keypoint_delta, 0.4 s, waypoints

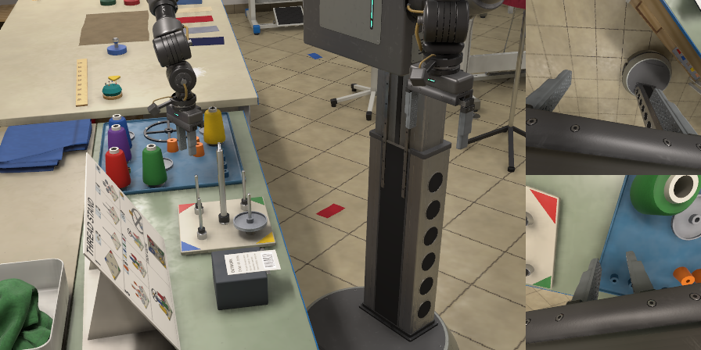R -234 862 1796, 0 100 0, -64 0 77, 36. L 302 572 1232, 0 100 0, -61 0 79, 110. Base. Camera 984, -2 47 88, 100 3 0

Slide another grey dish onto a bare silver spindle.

R403560615500499500500499500 L500500500 B500500500
